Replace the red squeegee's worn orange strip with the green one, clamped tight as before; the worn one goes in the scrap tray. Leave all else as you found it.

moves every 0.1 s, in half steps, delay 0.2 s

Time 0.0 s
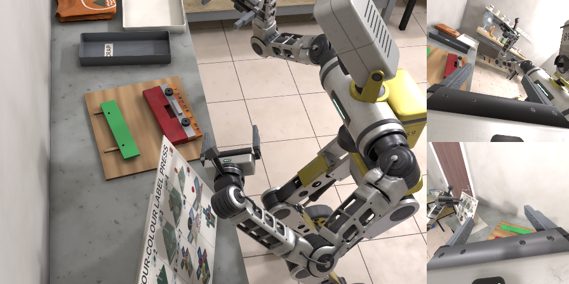C550 R516737567433507426426484565110e560804621 L525757477505507600595469497110e578798416

hold
R500494500 L500494500
R500480500e500480500 L500480500e500482500
R500466500e500466498 L500466500e500464500
R502460500e500462498 L500460500e502458500
R500466500e500466498 L500468500e502464500
R500478500e500478498 L500480500e502478500
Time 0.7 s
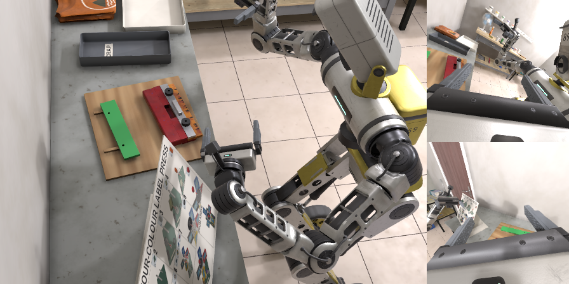C550 R516732567433507426426484565110e560800621 L525752477505507600595469497110e578794416

R500494500
hold
hold
R500498500
hold
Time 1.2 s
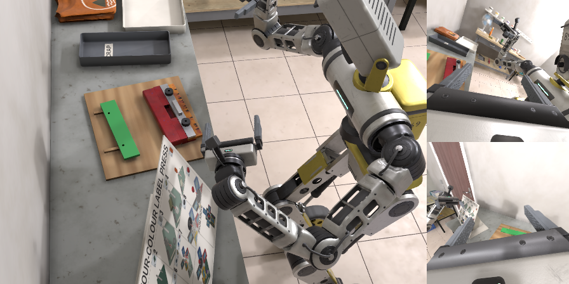C550 R516728567433507426426484565110e560795620 L525748477505507600595469497110e578789416

B502500495
B508500481
L498500502 B514500465
R498502502 B518499457
R500500502 B516499461
B509500477
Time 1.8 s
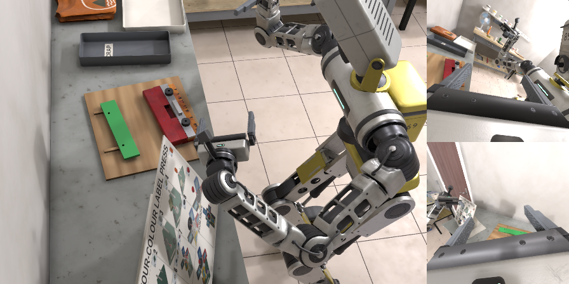C550 R516728572429507430430484569110e563795623 L520748482510507599595469492110e570789418

hold
R503498496
hold
L500500500
hold
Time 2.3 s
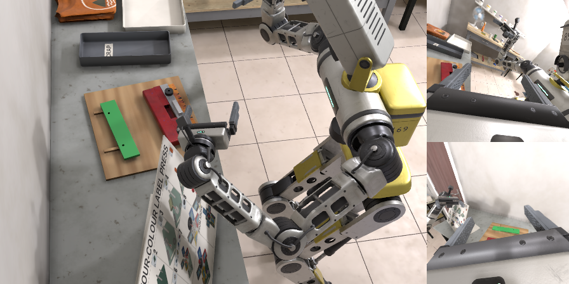C550 R516728579424507435435484574110e566795627 L513748489518507598594469485110e558789422

R500500500
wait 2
R491516496501498496495 L506502503491506502500
R477538494503496494483 L509504508482514507500
R461562491506492491500 L514508513471524513500
R451582489507488487489 L515514517462530517495
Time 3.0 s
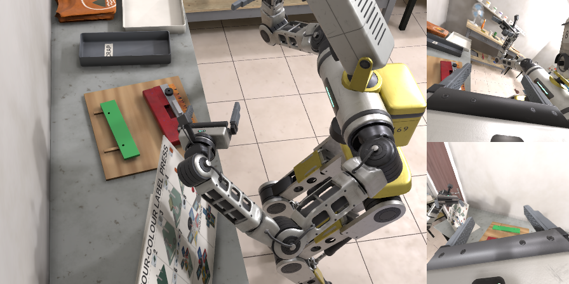C550 R514730579425509434434485573094e567796626 L514748490521512597594470484110e558788422

R447590488507488485500 L511526527459532521500
R446592486509488485488 L505542538459532523486e468432529
R446592486509488485500 L493562550459532525500e472426529
R446592486509490485489 L479580555460532527489e471430543
R445592488511490484500 L472588560462532529500e470438562
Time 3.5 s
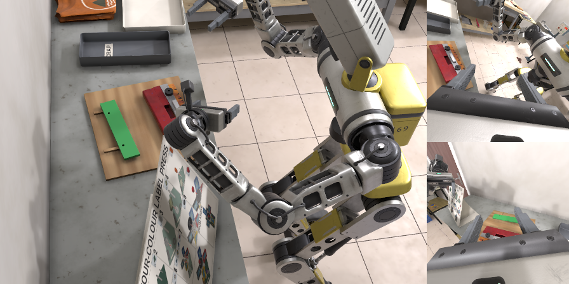C550 R501753575434522428425489565070e569805620 L516756497541549577591478466094e548772429

R445592488511488486488 L470588562463532532490e474448572
R447590488511488486500 L468588561465530532500e478462585
R447592488511490486489 L467588559465530534489
R445590488510490488500 L465586558469532537500
R447590488512488488488 L464582562470532539490
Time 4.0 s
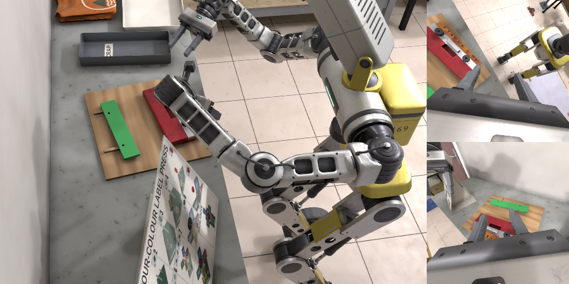C550 R486779571447538424417494555036e568808617 L509780514540582541583487445062e541757446

R447590488512488488500e464494475 L464582562472530540500
R449588488512490488490e461494470 L464580562474530540490
R453576489510492490500e462492475 L467572557479528537500
R463562493508492491500 L472560550486524532500
R474544495507494495500 L479542535492516523500
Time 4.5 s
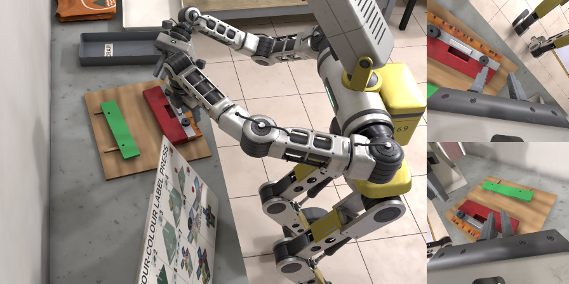C550 R471803568461551424411499545014e559806611 L499802530515599508566496425042e541755472

R484526497505498497500 L486524522495510513500
R494512499502500498500 L494510511497504506500
hold
hold
hold
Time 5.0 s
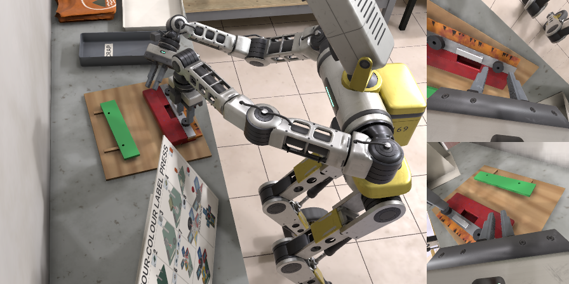C550 R466812567466556424409500542014e554805608 L495810537500600499558499418042e544757484

R500512502 L502510500502494500496
R502524502 L504520503502490500500
R502528500 L502528502500488500500
R502524500 L502530502500490500500
R500520500 L502528500
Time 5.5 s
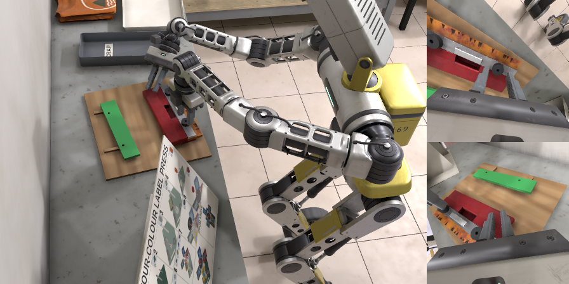C550 R467815567465556425409500542014e554805608 L495813537500600500562500421038e544759483

R500516500 L500524498
R500516500 L498514500
hold
hold
L500500500500500500481
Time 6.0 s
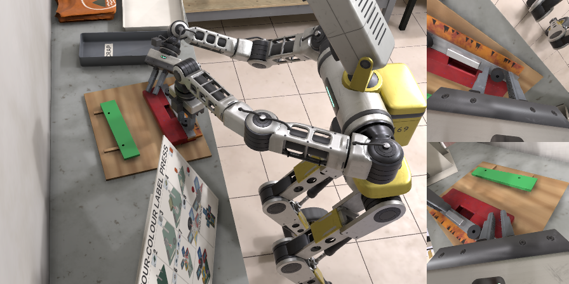C550 R466817567465554424409500542014e555806607 L495819537500600500564500423038e544762483

hold
hold
hold
L498500500500496500493
L498500500500476500500
L498500500500454500500
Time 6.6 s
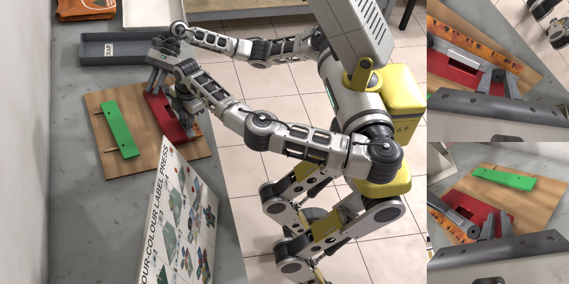C550 R466817567464554424409500542014e555807607 L496819537500600501564501423026e544762483

L498500500500438500500
L498500500500426500500
L498500500500422500500
L498500500500426500500
L498500500500454500500
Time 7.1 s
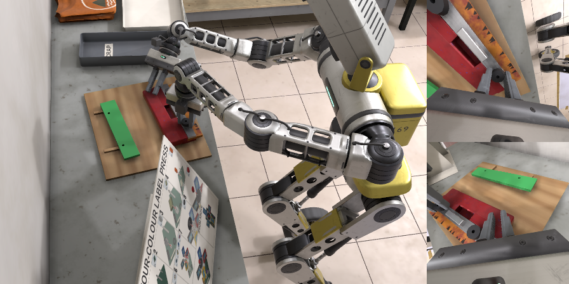C550 R466817567464554424409500542014e555807607 L496819537500600500594501466026e544762483

L498500500500484500500
hold
hold
L498500500500456500500
L498500500500410500500
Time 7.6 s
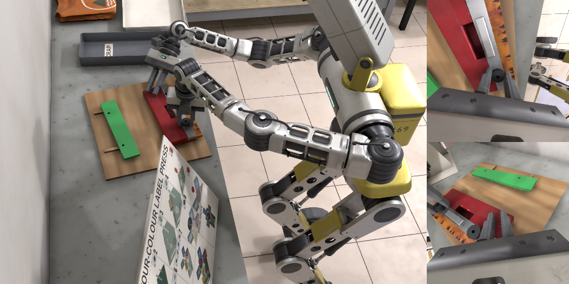C550 R466817567464554424409500542014e555807607 L495819537499600500600501493026e544762483

L500500500500394500500
L500500500500394500500
L500500500500394500500
L500500500500394500500
L500500500500394500500
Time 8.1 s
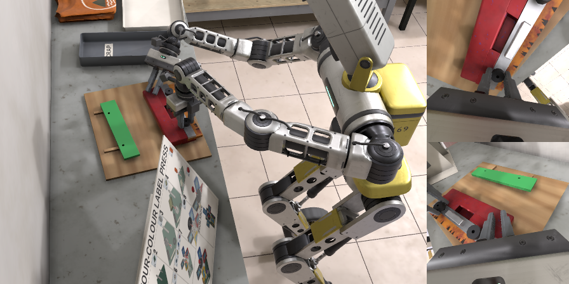C550 R466817567464554424409500542014e555807607 L495819537499600500573501569026e544762484

L500500500500394500500
L500500500500394500500
L500500500500394500500
L500500500500394500500
L500500500500394500500
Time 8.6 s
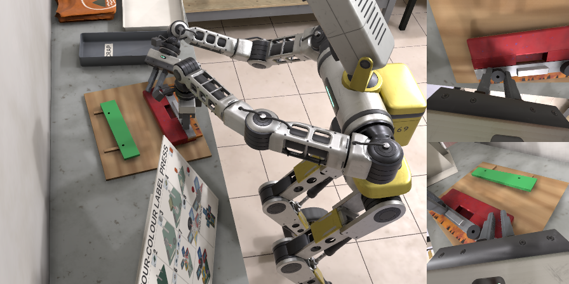C550 R466817567464554424409500542014e555807607 L495818537500600499482501598026e544762484

L500500500500394500500
L500500502500394500500
L500500502500394500500
L500500502500394500500
L500500502500394500500
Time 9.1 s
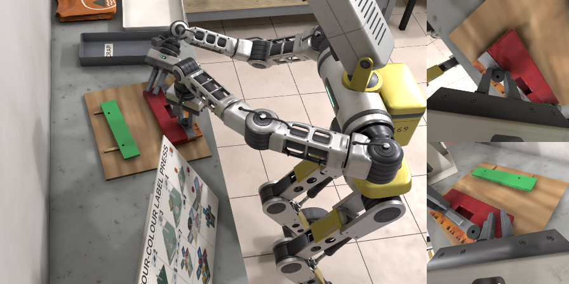C550 R466817567464554424409500542014e555807607 L495818537501600499407501538026e544762484

L500500502500402500500
L500500502500440500500
L500500502500478500500
hold
hold
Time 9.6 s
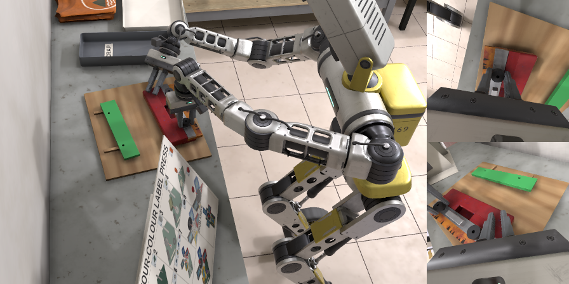C550 R466817567464554424409500542014e555807607 L496818537501600500407501463026e544762484

L498500502500500500510
hold
hold
hold
L498502500500508500500
L500502500500546500500
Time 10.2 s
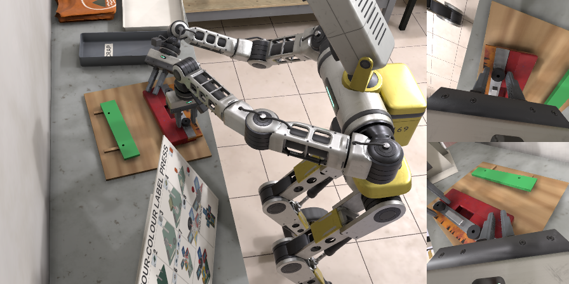C550 R466817567464554424409500542014e555807607 L496818537501600500407501462036e544762484

L500502500500586500500
L498502500500604500500
L498500500500608500500
L498500500500608500500
L498502500500608500500
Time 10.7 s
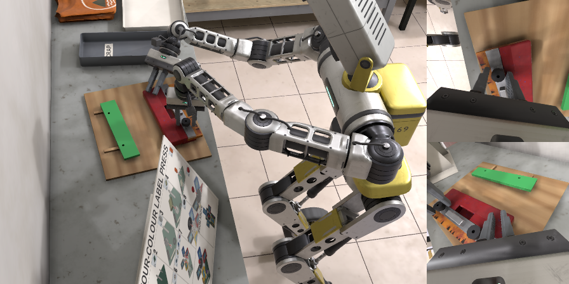C550 R466817567464554424409500542014e555807607 L496818537500600500401500515036e544762484

L498502502500608500500
L500500502500608500500
L500500502500610500500
L498502500500610500500
L498502500500608500500
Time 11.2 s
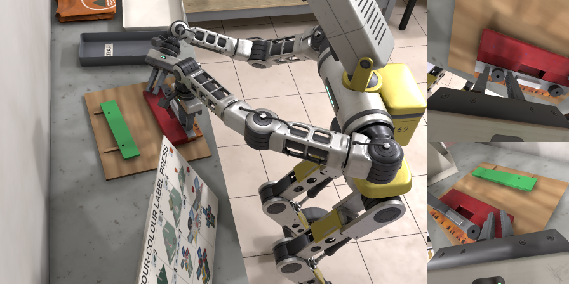C550 R466817567464554424409500542014e555807607 L496818537500600500460500592036e544762484

L498502500500608500500
L498500500500608500500
L498500500500608500500
L498502502500608500500
L500502502500608500500
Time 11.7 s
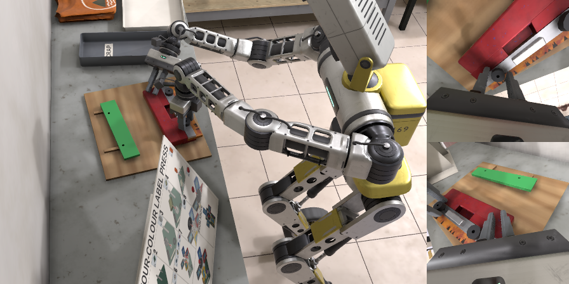C550 R466817567464554424409500542014e555807607 L496818537500600500558500582036e544761484

L500500500500608500500
L498500500500608500500
L498502500500608500500
L500502502500608500500
L498502500498608500500
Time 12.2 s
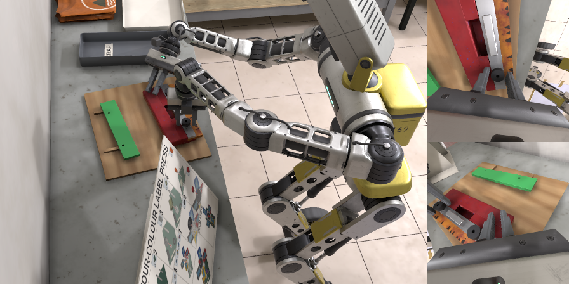C550 R466817567464554424409500542014e555807607 L495818537499600500600501494036e544761483

L498502500498608500500
L500500500500608500500
L500500500500610500500
L498502502500610500500
L498502502500608500500
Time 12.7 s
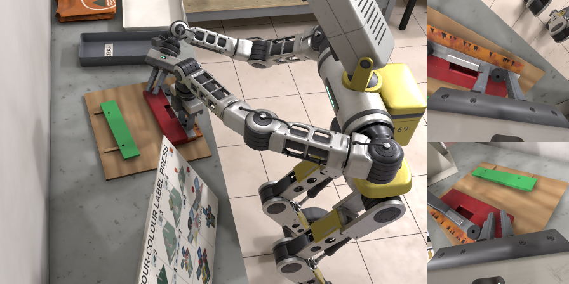C550 R466817567464554424409500542014e555807607 L496818537499600500547501412036e544761483

L500502500498608500500
L498502500498600500500
L498500502500562500500
L500500500500522498500
hold
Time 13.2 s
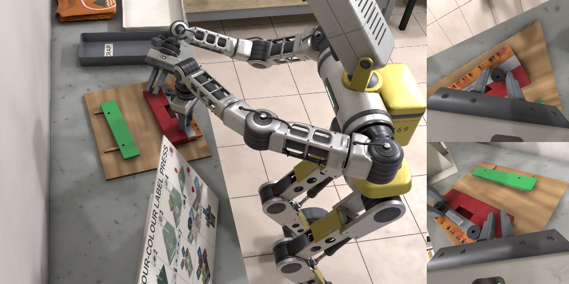C550 R466817567464554424409500542014e555807607 L496818537500600500451500413036e544761483

L498502502500500500482
hold
hold
L500502500
L500502500500492500500
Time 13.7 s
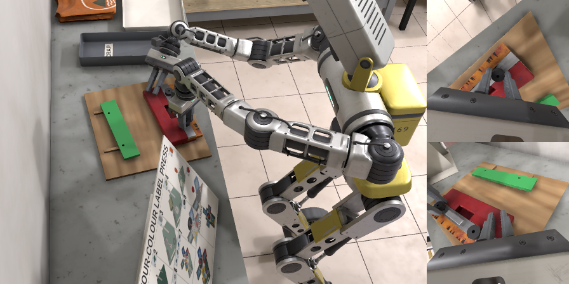C550 R466817567464554424409500542014e555807607 L495818537500600500443500418026e544761483

L500502500500454500500
L500502500500414500500
L500502500500396500500
L500502500500392500500
L500502500500390500500
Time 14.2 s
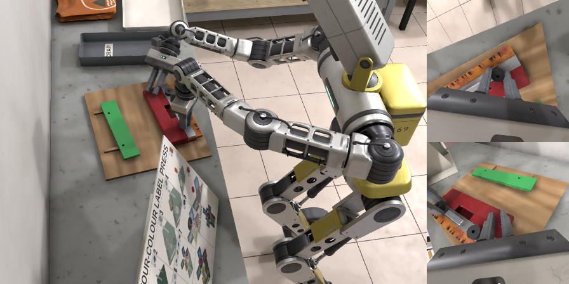C550 R466817567464554424409500542014e555807607 L495818537500600500472500404026e544761483

L500502500500390500500e500510498
L500502500500390500500
L500502500500390500500
L500502500502390500500
L500502500502390500500
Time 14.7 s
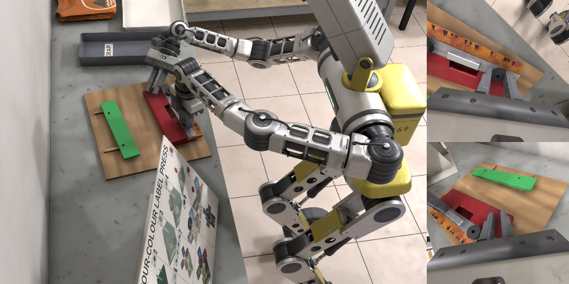C550 R466817567464554424409500542014e555807607 L495818537500600500567500425026e544762483

L498502500500390500500
L498502500500390500500
L498502500500390500500
L498502500500390500500
L500502500500390500500
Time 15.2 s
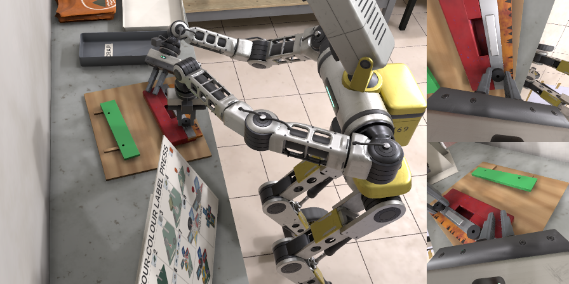C550 R466817567464554424409500542014e555807607 L496818537500600500598500518026e544762484

L500502500500392500500
L498502500500392500500
L498502500500392500500
L498502500500392500500
L498502500500390500500
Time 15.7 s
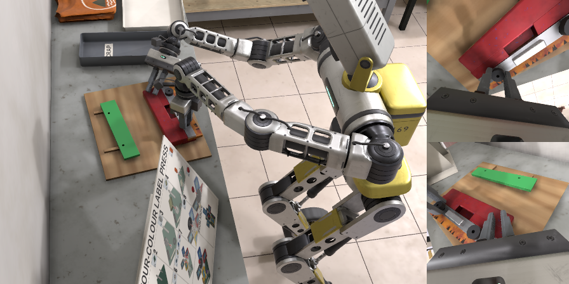C550 R466817567464554424409500542014e555807607 L496818537500600499535501594026e544762484

L498502500502390500500
L498502500500392500500
L498502500500392500500
L500502500500392500500
L500502500500390500500
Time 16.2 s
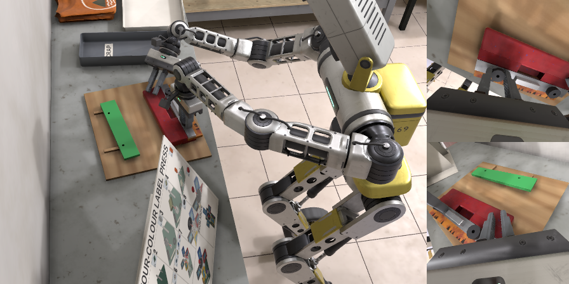C550 R466817567464554424409500542014e555807607 L496818537500600500439501579026e544762484

L500502500500390500500
L498502500500392500500
L498502500500400500500
L500502500500436500500
hold
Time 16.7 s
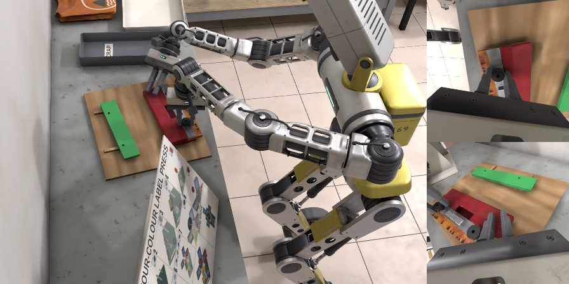C550 R466817567464554424409500542014e555807607 L496818537501600500401501489026e544762484

hold
hold
L500502500500500500510
hold
hold
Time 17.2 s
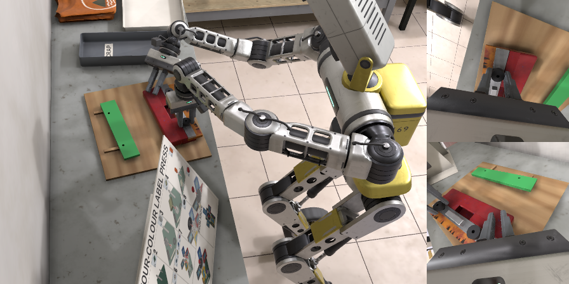C550 R466817567464554424409500542014e555807607 L496818537500600500408500461026e544762484

L498502502
L498502502500526500500
L498500502500570500500
L498500500500598500500
L500502500500606500500
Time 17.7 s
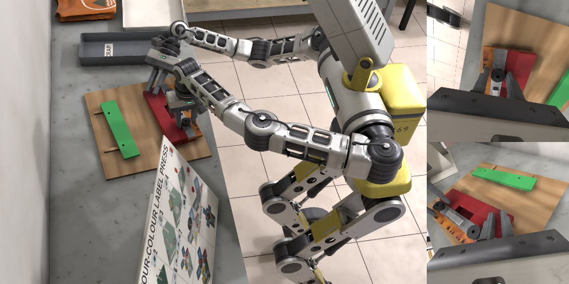C550 R466817567464554424409500542014e555807607 L496818537500600500403500475036e544762483

L500502500500608500500
L498500502500610500500
L498500502500610500500
L500502502500608500500
L500502500500608500500
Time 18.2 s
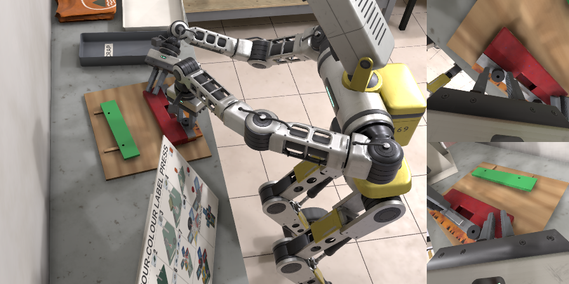C550 R466817567464554424409500542014e555807607 L495818537500600500427500569036e544762484

L498500500500608500500
L498500502500608500500
L498502502500608500500
L498502500500610500500
L498502500500610500500
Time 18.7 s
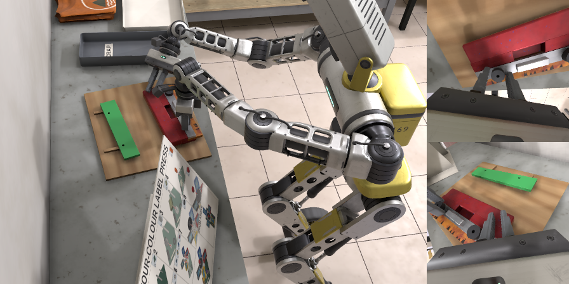C550 R466817567464554424409500542014e555807607 L496818537500600500520500598036e544762484

L498502500500608500500
L498500502500608500500
L498500502500608500500
L500502500500608500500
L500502500500610500500
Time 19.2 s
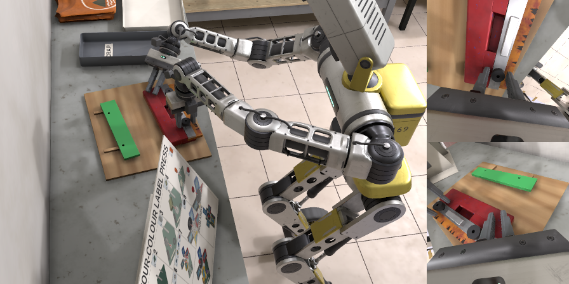C550 R466817567464554424409500542014e555807607 L495818537500600500594500534036e544761484

L498500500500610500500
L498500500500608500500
L500502500500608500500
L500502500500608500500
L498502502500608500500
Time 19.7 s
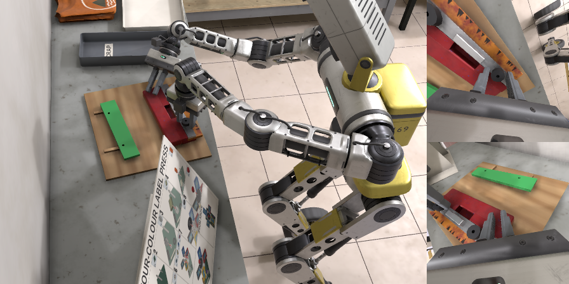C550 R466817567464554424409500542014e555807607 L496818537499600500578501437036e544761483

L498502502498608500500
L500502502498608500500
L500500500500608500500
L498500500500610500500
L498502500500586500500
